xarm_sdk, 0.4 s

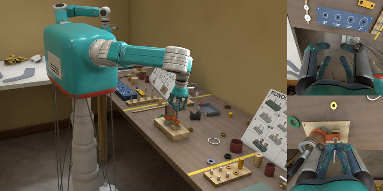R 354 -378 155, -2 6 -100, -81 -59 -2, 3, tips 0 -8 122, 7 0 122, 0 9 122, -9 0 123. L 351 396 324, 0 0 -100, 73 -68 0, 40, tips 0 27 123, 27 0 123, 0 -26 123, -27 0 123. Base. Camera -548 -1395 771, 52 76 -38, 83 -55 3
right.set_servo_cartesian([354.3, -377.9, 154.9, -178.7, 3.3, -53.7])
right.set_gripper_position(21)
right.move_thumb(0.0, -7.7, 122.0)
right.move_index(7.3, 0.0, 122.4)
right.move_middle(0.0, 8.9, 122.3)
right.move_ring(-9.3, 0.0, 122.9)
left.set_servo_cartesian([351.3, 396.1, 324.3, 179.8, -0.1, 47.0])
left.set_gripper_position(269)
left.move_thumb(0.0, 26.9, 123.0)
left.move_index(26.5, 0.0, 122.9)
left.move_middle(0.0, -26.4, 123.0)
left.move_ring(-26.9, 0.0, 123.1)
base.move(0.0, 0.0, 0.0)

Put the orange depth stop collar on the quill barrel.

right.set_servo_cartesian([354.0, -377.4, 133.7, -178.6, 3.3, -53.7])
right.set_gripper_position(0)
right.move_thumb(-2.0, 12.3, 107.5)
right.move_index(-21.7, 4.0, 100.4)
right.move_middle(-4.0, -26.1, 91.3)
right.move_ring(26.7, 3.0, 89.5)
left.set_servo_cartesian([351.2, 396.1, 324.4, 179.8, -0.1, 47.0])
left.set_gripper_position(270)
left.move_thumb(0.0, 26.8, 122.9)
left.move_index(26.4, 0.0, 122.9)
left.move_ring(-27.8, 0.0, 123.4)
base.move(-0.2, 0.0, 0.0)
